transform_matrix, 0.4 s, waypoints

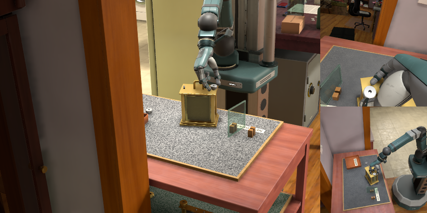R 584 284 162, -1 47 -88, 98 -17 -10, 20, tips 14 23 124, 15 72 125, 6 43 74. Base. Camera 2008 1218 897, -69 -58 -43, -62 78 -5
matrix: 0.196 0.981 -0.013 0.584 0.869 -0.168 0.466 0.284 0.455 -0.102 -0.884 0.162; gripper: 0.020; thumb: 0.014 0.023 0.124; index: 0.015 0.072 0.125; middle: 0.006 0.043 0.074
base: 0.000 0.000 0.000

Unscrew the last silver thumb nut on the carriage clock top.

matrix: 0.194 0.981 -0.010 0.584 0.868 -0.167 0.467 0.284 0.456 -0.099 -0.884 0.160; gripper: 0.013; thumb: 0.015 0.028 0.124; index: 0.016 0.066 0.125
